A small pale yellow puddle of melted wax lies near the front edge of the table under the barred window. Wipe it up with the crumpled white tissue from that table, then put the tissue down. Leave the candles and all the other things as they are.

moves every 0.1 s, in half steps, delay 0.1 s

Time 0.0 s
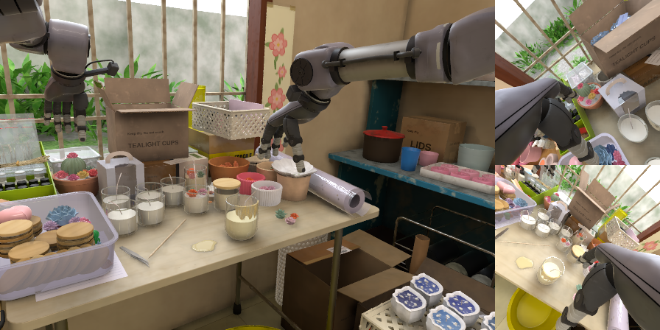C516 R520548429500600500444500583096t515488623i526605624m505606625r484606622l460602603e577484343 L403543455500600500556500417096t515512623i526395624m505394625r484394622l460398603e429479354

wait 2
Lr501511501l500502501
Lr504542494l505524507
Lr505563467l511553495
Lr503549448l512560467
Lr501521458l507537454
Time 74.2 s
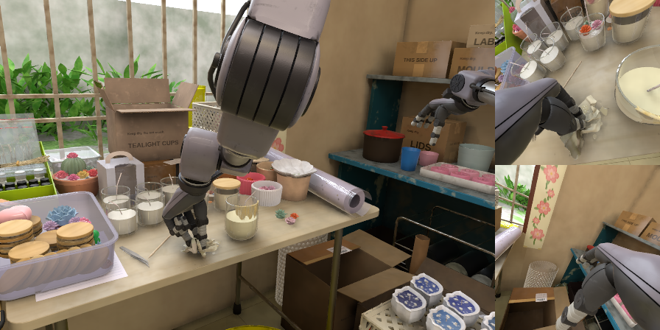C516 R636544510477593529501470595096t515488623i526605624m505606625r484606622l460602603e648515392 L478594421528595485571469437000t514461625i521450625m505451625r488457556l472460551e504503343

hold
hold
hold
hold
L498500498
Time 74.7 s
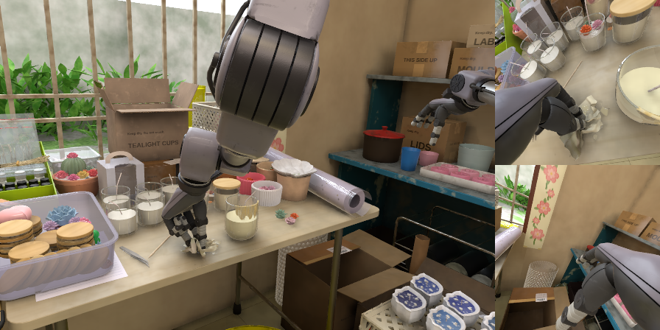C516 R636544510477593529501470595096t515488623i526605624m505606625r484606622l460602603e648515392 L478594421528595485571469437000t514461625i521450625m505451625r488457556l472460551e504503343

hold
hold
hold
hold
L498500500
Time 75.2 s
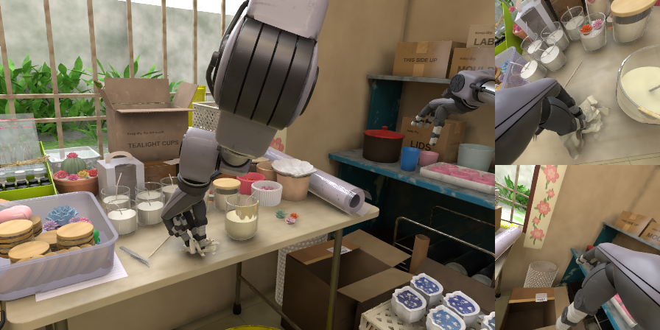C516 R636544510477593529501470595096t515488623i526605624m505606625r484606622l460602603e648515392 L477594421528595485571469437000t514461625i521450625m505451625r488457556l472460551e504503343

hold
hold
hold
hold
L498500500
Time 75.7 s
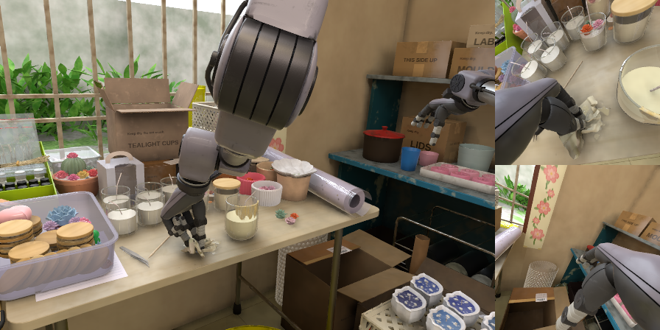C516 R636544510477593529501470595096t515488623i526605624m505606625r484606622l460602603e648515392 L477594421528595485571469437000t514461625i521450625m505451625r488457556l472460551e504503343

hold
hold
hold
hold
hold
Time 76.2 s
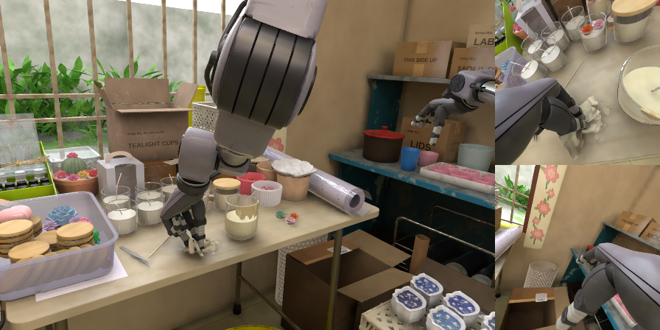C516 R636544510477593529501470595096t515488623i526605624m505606625r484606622l460602603e648515392 L477594421528595485571469437000t514461625i521450625m505451625r488457556l472460551e504503343

L498500500
hold
hold
hold
hold
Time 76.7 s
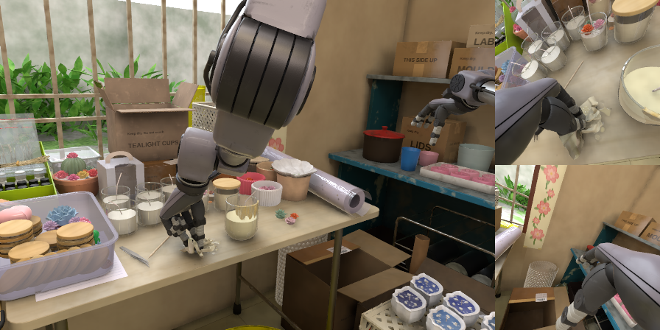C516 R636544510477593529501470595096t515488623i526605624m505606625r484606622l460602603e648515392 L477594421528595485571469437000t514461625i521450625m505451625r488457556l472460551e503503343

L498500498
hold
hold
hold
hold
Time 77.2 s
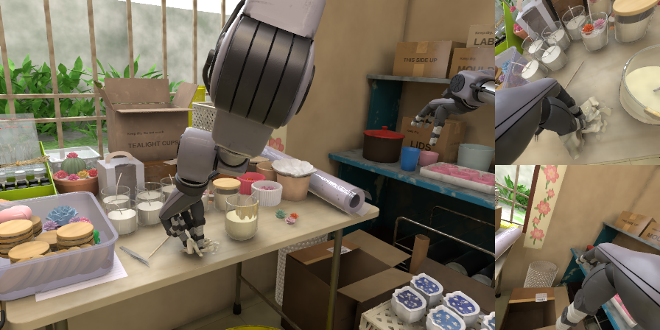C516 R636544510477593529501470595096t515488623i526605624m505606625r484606622l460602603e648515392 L476594421528595485571469437000t514461625i521450625m505451625r488457556l472460551e503503343

hold
L498500500
hold
hold
hold
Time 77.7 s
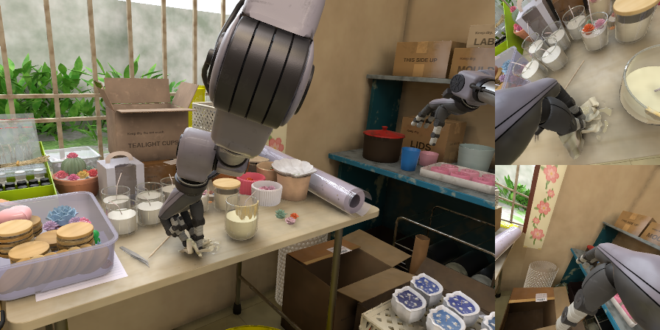C516 R636544510477593529501470595096t515488623i526605624m505606625r484606622l460602603e648515392 L476594421528595485571469437000t514461625i521450625m505451625r488457556l472460551e503503343

hold
hold
L498500500
hold
hold
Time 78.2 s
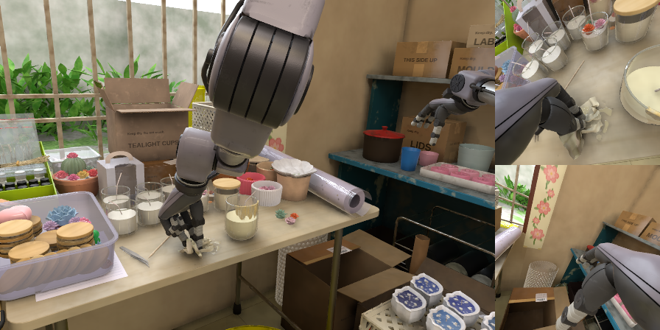C516 R636544510477593529501470595096t515488623i526605624m505606625r484606622l460602603e648515392 L476594421528595485571469437000t514461625i521450625m505451625r488457556l472460551e503503343

hold
hold
hold
L498500500
hold
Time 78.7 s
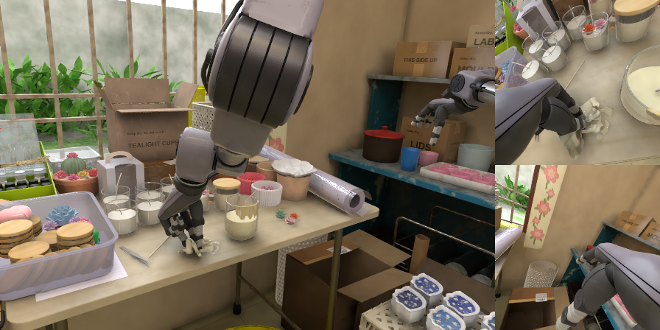C516 R636544510477593529501470595096t515488623i526605624m505606625r484606622l460602603e648515392 L476594421528595485571469437000t514461625i521450625m505451625r488457556l472460551e503503343

hold
hold
hold
hold
L498500498
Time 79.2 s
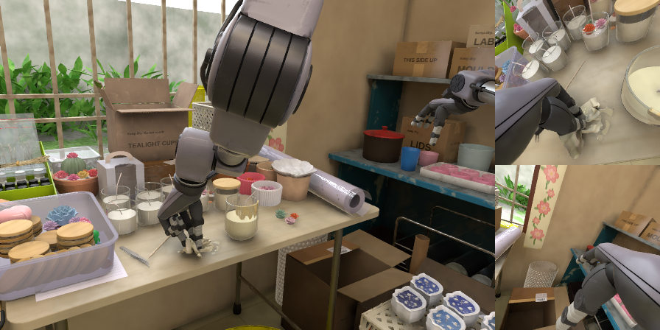C516 R636544510477593529501470595096t515488623i526605624m505606625r484606622l460602603e648515392 L476594421528595485571469437000t514461625i521450625m505451625r488457556l472460551e502503343

hold
hold
L498500500
hold
L498500500
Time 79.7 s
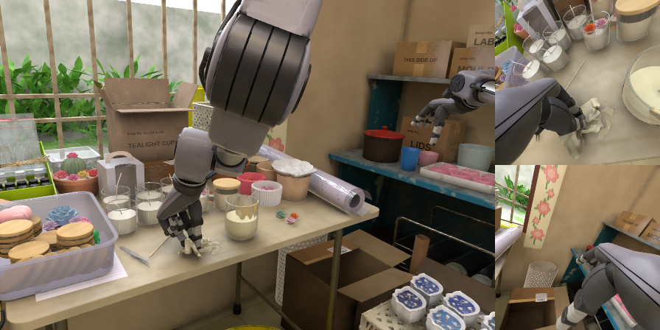C516 R636544510477593529501470595096t515488623i526605624m505606625r484606622l460602603e648515392 L475594421528595485571469437000t514461625i521450625m505451625r488457556l472460551e502503343

hold
L498500498
hold
L498500498
L498500500
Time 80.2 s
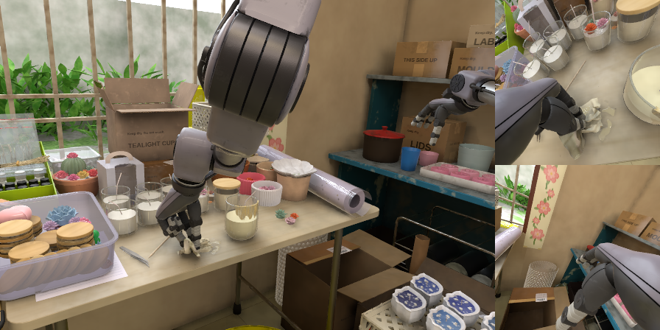C516 R636544510477593529501470595096t515488623i526605624m505606625r484606622l460602603e648515392 L475594420528595485571469437000t514461625i521450625m505451625r488457556l472460551e502502343

hold
L498500500
hold
L498500500
L498500500
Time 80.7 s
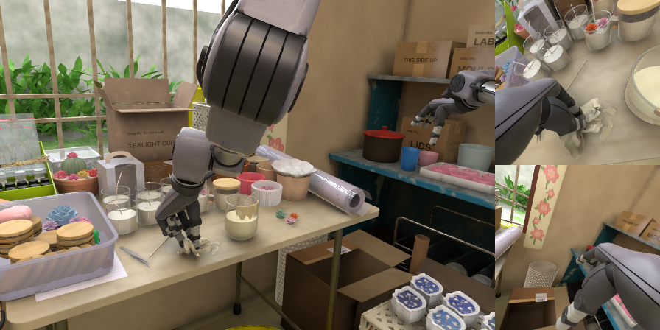C516 R636544510477593529501470595096t515488623i526605624m505606625r484606622l460602603e648515392 L474594420528595485571469437000t514461625i521450625m505451625r488457556l472460551e501502343

L496500500
hold
L498500498
hold
hold
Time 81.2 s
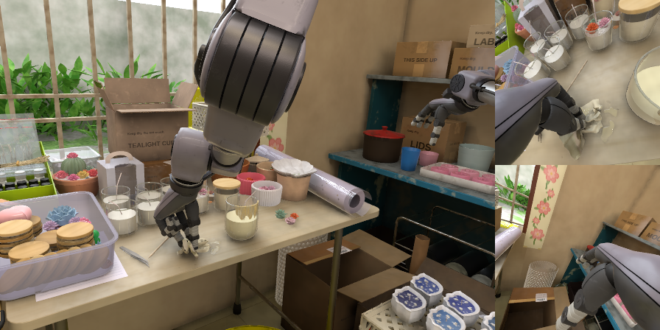C516 R636544510477593529501470595096t515488623i526605624m505606625r484606622l460602603e648515392 L474594420528595485571469437000t514461625i521450625m505451625r488457556l472460551e501502343

L498500500
hold
L498500500
L498500500
hold
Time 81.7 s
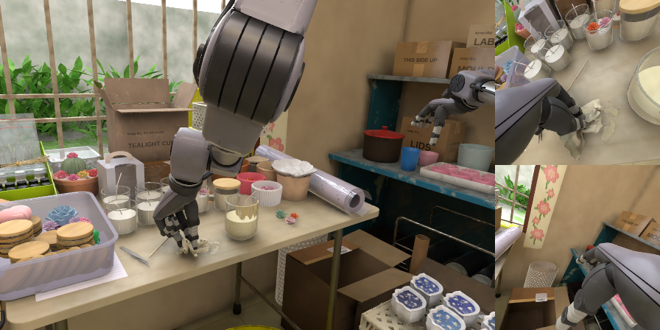C516 R636544510477593529501470595096t515488623i526605624m505606625r484606622l460602603e648515392 L473594420528595485571469437000t514461625i521450625m505451625r488457556l472460551e500502343

L498500498
hold
L498500498
L498500500
hold
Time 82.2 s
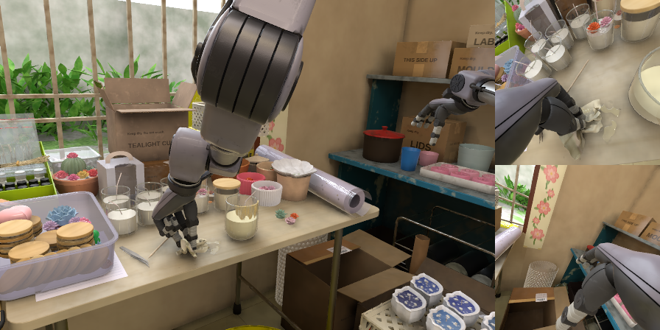C516 R636544510477593529501470595096t515488623i526605624m505606625r484606622l460602603e648515392 L473594420528595485571469437000t514461625i521450625m505451625r488457556l472460551e500502343

L498500500
hold
L498500500
L498500500
hold
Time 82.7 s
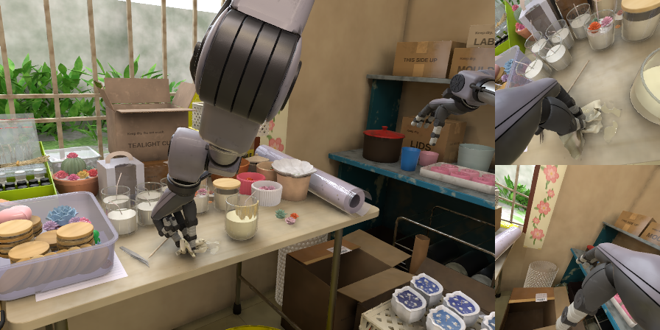C516 R636544510477593529501470595096t515488623i526605624m505606625r484606622l460602603e648515392 L472594420528595485571469437000t514461625i521450625m505451625r488457556l472460551e500502343

L498500498
hold
L498500498
L498500500
L498500500
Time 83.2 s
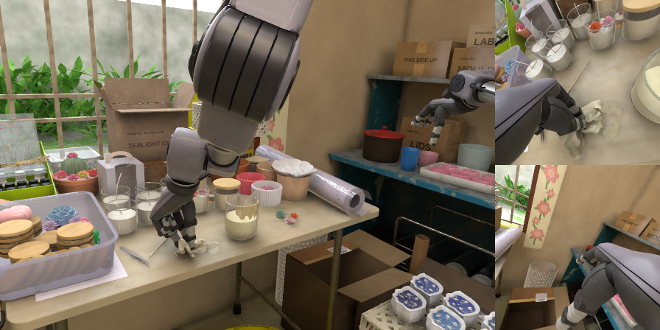C516 R636544510477593529501470595096t515488623i526605624m505606625r484606622l460602603e648515392 L472594420528595485571469437000t514461625i521450625m505451625r488457556l472460551e499501343

L498500500
hold
L498500500
L498500500
L498500500
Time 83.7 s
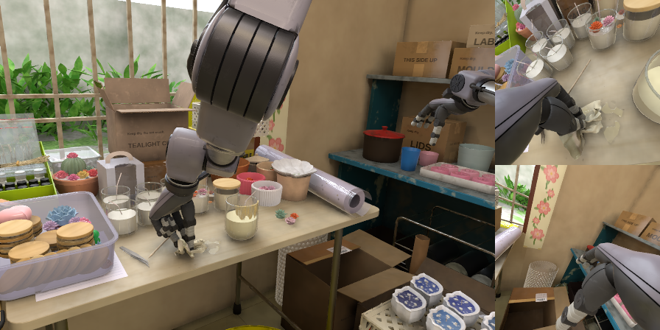C516 R636544510477593529501470595096t515488623i526605624m505606625r484606622l460602603e648515392 L472594420528595485571469437000t514461625i521450625m505451625r488457556l472460551e499501343

hold
hold
hold
hold
L498500500
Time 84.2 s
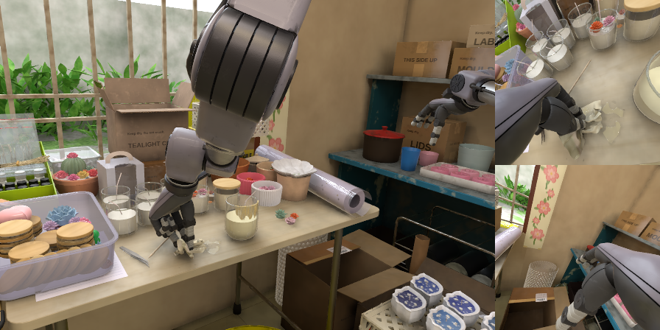C516 R636544510477593529501470595096t515488623i526605624m505606625r484606622l460602603e648515392 L471594420528595485571469437000t514461625i521450625m505451625r488457556l472460551e499501343

hold
hold
hold
hold
hold
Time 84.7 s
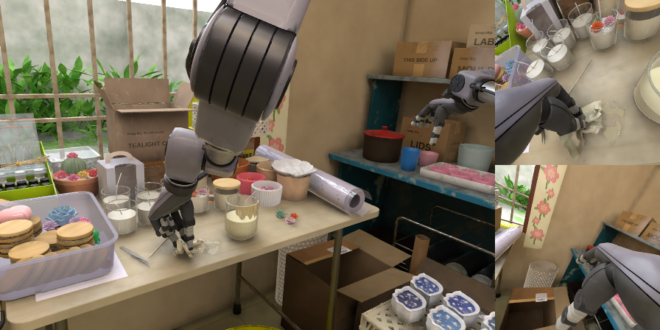C516 R636544510477593529501470595096t515488623i526605624m505606625r484606622l460602603e648515392 L471594420528595485571469437000t514461625i521450625m505451625r488457556l472460551e498501343

hold
hold
L498500498
hold
hold
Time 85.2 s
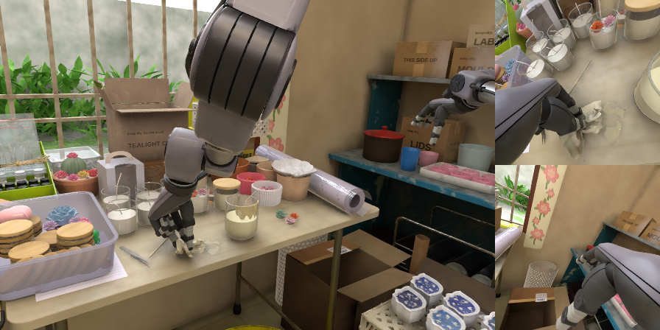C516 R636544510477593529501470595096t515488623i526605624m505606625r484606622l460602603e648515392 L471594420528595485571469437000t514461625i521450625m505451625r488457556l472460551e498501343

hold
hold
hold
hold
hold
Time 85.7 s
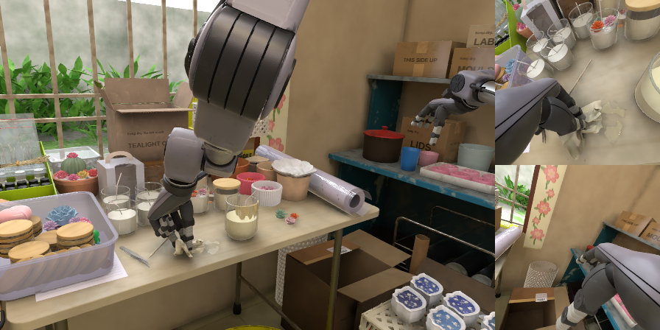C516 R636544510477593529501470595096t515488623i526605624m505606625r484606622l460602603e648515392 L471594420528595485571469437000t514461625i521450625m505451625r488457556l472460551e498501343

hold
L498500500
hold
hold
hold
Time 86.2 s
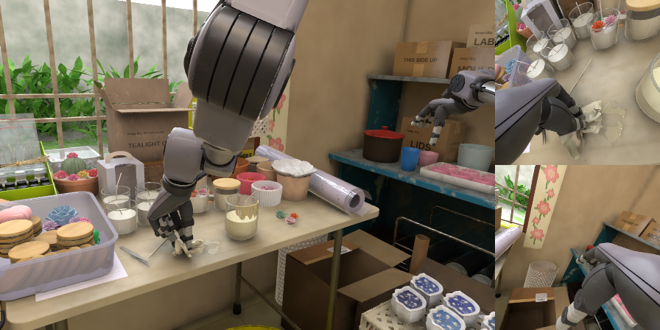C516 R636544510477593529501470595096t515488623i526605624m505606625r484606622l460602603e648515392 L471594420528595485571469437000t514461625i521450625m505451625r488457556l472460551e498501343

hold
hold
hold
hold
hold
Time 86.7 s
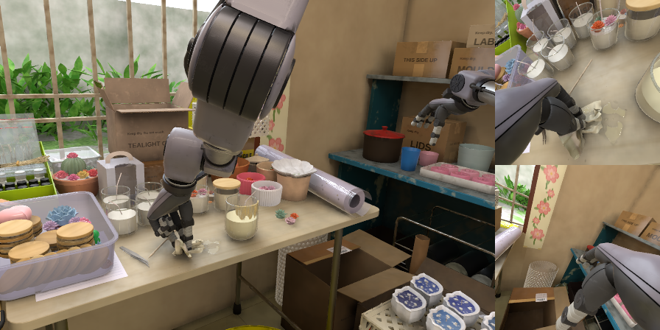C516 R636544510477593529501470595096t515488623i526605624m505606625r484606622l460602603e648515392 L471594420528595485571469437000t514461625i521450625m505451625r488457556l472460551e498501343

hold
L498500498
hold
hold
hold
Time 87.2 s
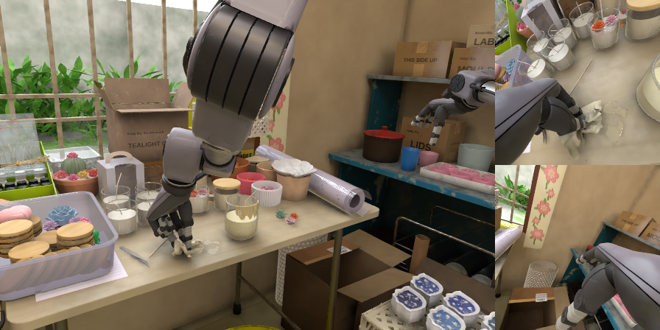C516 R636544510477593529501470595096t515488623i526605624m505606625r484606622l460602603e648515392 L470594419528595485571469437000t514461625i521450625m505451625r488457556l472460551e498501343

hold
hold
hold
hold
hold
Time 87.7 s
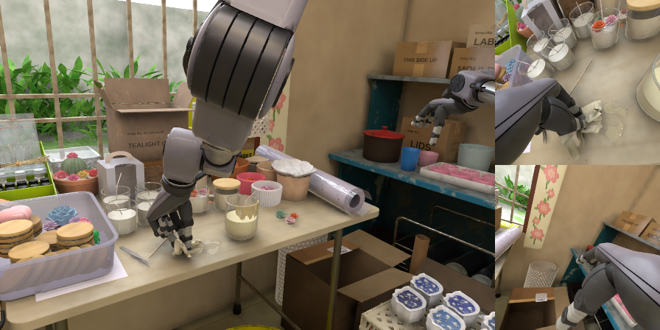C516 R636544510477593529501470595096t515488623i526605624m505606625r484606622l460602603e648515392 L470594419528595485571469437000t514461625i521450625m505451625r488457556l472460551e498501343

hold
L498500500
hold
hold
hold
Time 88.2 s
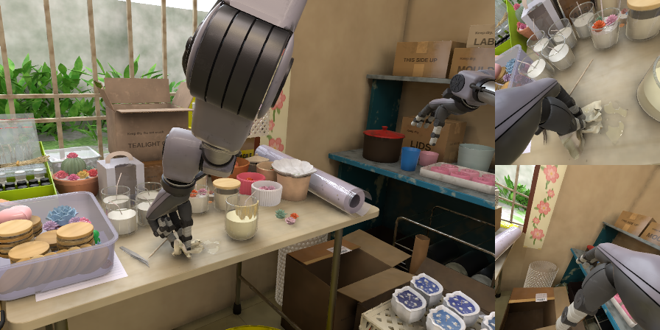C516 R636544510477593529501470595096t515488623i526605624m505606625r484606622l460602603e648515392 L470594419528595485571469437000t514461625i521450625m505451625r488457556l472460551e498501343

hold
hold
hold
hold
hold
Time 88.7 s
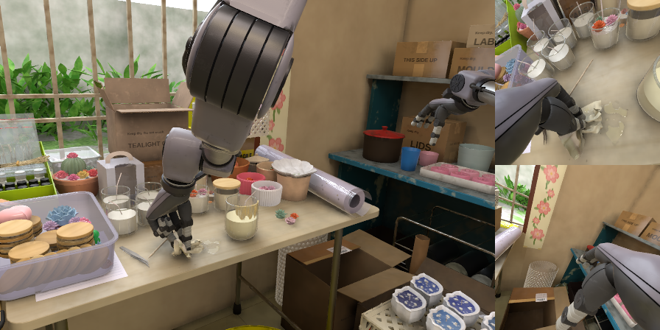C516 R636544510477593529501470595096t515488623i526605624m505606625r484606622l460602603e648515392 L470594419528595485571469437000t514461625i521450625m505451625r488457556l472460551e497501343

hold
L500490500
L502478502
L515472509
L531472520
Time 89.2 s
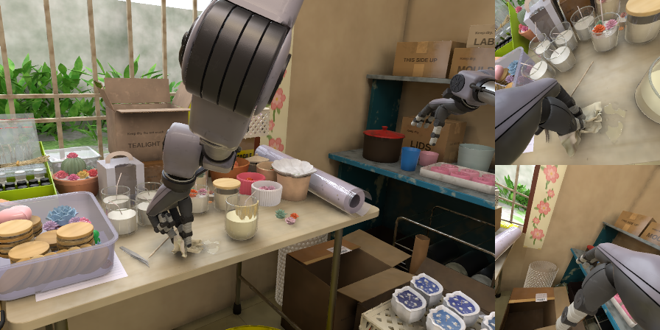C516 R636544510477593529501470595096t515488623i526605624m505606625r484606622l460602603e648515392 L471591420528595485571469437000t514461625i521450625m505451625r488457556l472460551e497500342

L550484531
L554498533
L541516522
L523526509
L508528498
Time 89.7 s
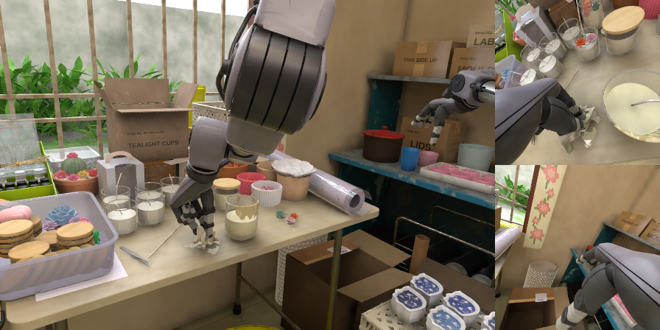C516 R636544510477593529501470595096t515488623i526605624m505606625r484606622l460602603e648515392 L482590426528595485571469437000t514461625i521450625m505451625r488457556l472460551e506505345

L504522496
hold
hold
hold
L500502500
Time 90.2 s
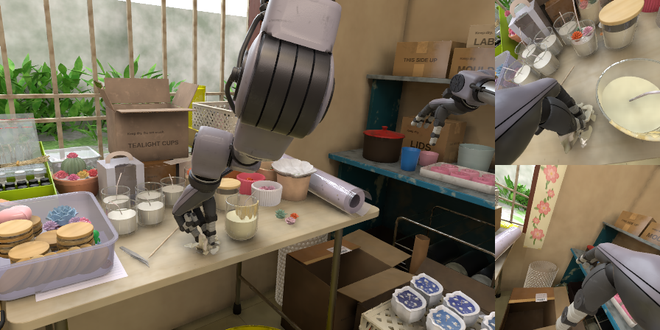C516 R636544510477593529501470595096t515488623i526605624m505606625r484606622l460602603e648515392 L482594426528595485571469437000t514461625i521450625m505451625r488457556l472460551e509506346

hold
hold
hold
hold
hold
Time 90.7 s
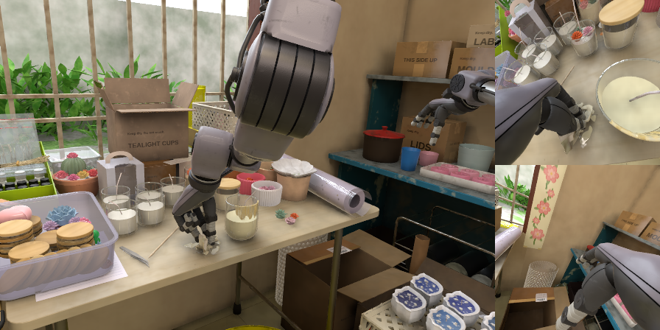C516 R636544510477593529501470595096t515488623i526605624m505606625r484606622l460602603e648515392 L482594426528595485571469437000t514462625i521450625m505451625r488457556l472460551e509506346

hold
hold
hold
L502502498
hold
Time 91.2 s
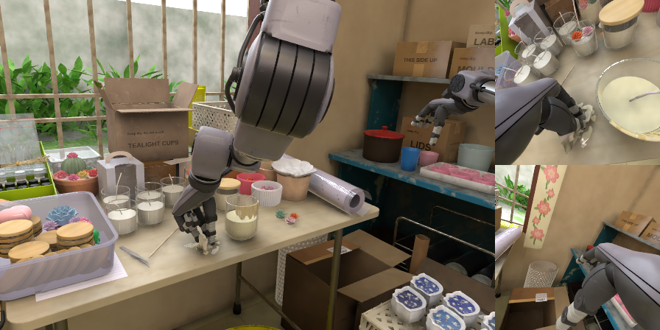C516 R636544510477593529501470595096t515488623i526605624m505606625r484606622l460602603e648515392 L482594426528595485571469437000t514462625i521450625m505451625r488457556l472460551e509506346

hold
hold
hold
hold
hold
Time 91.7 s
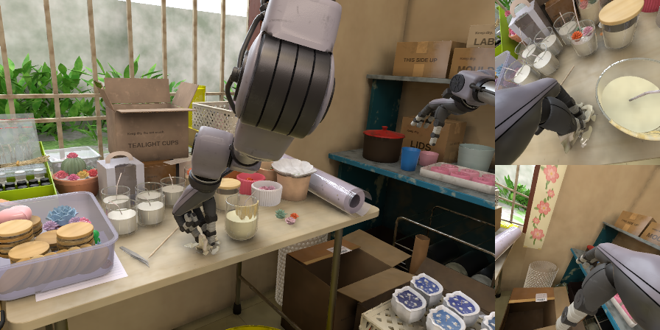C516 R636544510477593529501470595096t515488623i526605624m505606625r484606622l460602603e648515392 L482594426528595485571469437000t514461625i521450625m505451625r488457556l472460551e509506346

hold
L502502498
hold
hold
hold
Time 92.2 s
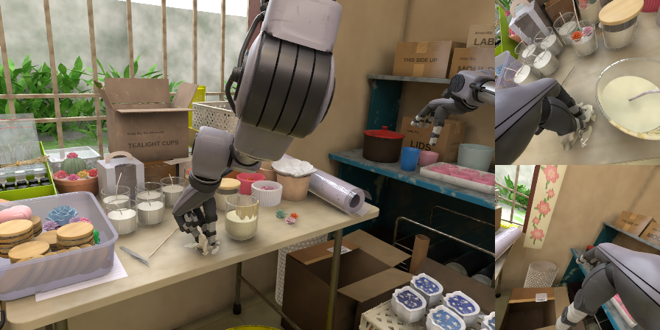C516 R636544510477593529501470595096t515488623i526605624m505606625r484606622l460602603e648515392 L482594426528595485571469437000t514461625i521450625m505451625r488457556l472460551e509506346

L502502498
hold
hold
L502502498
hold
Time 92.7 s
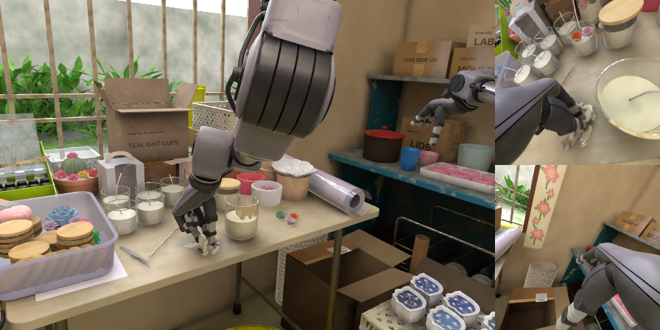C516 R636544510477593529501470595096t515488623i526605624m505606625r484606622l460602603e648515392 L482594426528595485571469437000t514461625i521450625m505451625r488457556l472460551e509506346

hold
hold
L502502498
hold
hold
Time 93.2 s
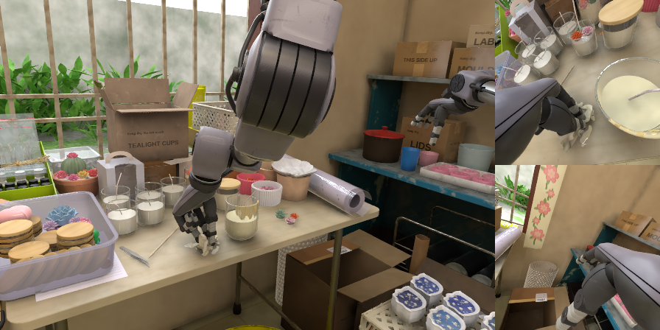C516 R636544510477593529501470595096t515488623i526605624m505606625r484606622l460602603e648515392 L482594425528595485571469437000t514461625i521450625m505451625r488457556l472460551e509506346

hold
L502502498
hold
hold
hold
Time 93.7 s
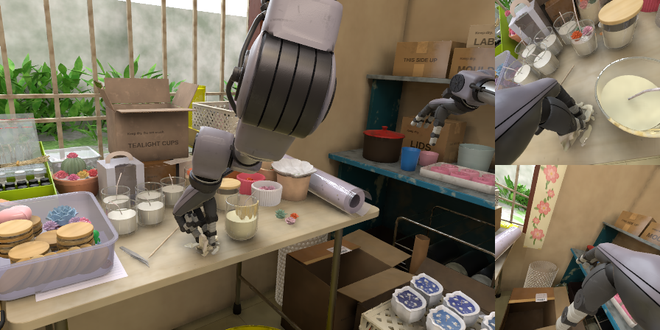C516 R636544510477593529501470595096t515488623i526605624m505606625r484606622l460602603e648515392 L483594425528595485571469437000t514461625i521450625m505451625r488457556l472460551e510506346

L502502498
hold
hold
hold
hold
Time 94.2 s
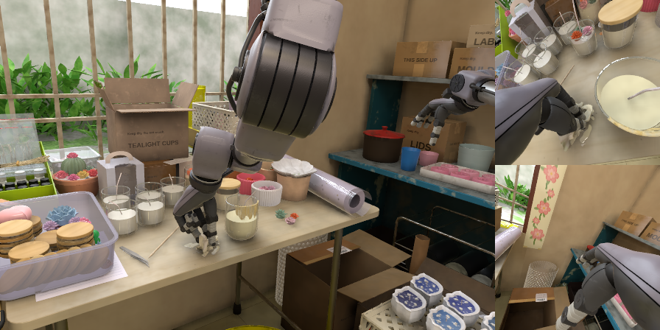C516 R636544510477593529501470595096t515488623i526605624m505606625r484606622l460602603e648515392 L483594425528595485571469437000t514461625i521450625m505451625r488457556l472460551e510506346

L502502498
hold
hold
hold
L502502498
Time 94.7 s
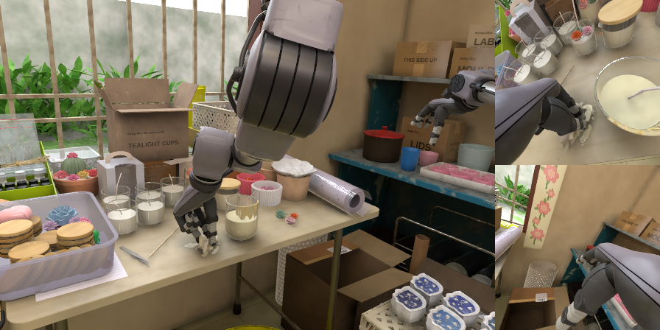C516 R636544510477593529501470595096t515488623i526605624m505606625r484606622l460602603e648515392 L483594425528595485571469437000t514461625i521450625m505451625r488457556l472460551e510506346

hold
hold
hold
L502504498
hold
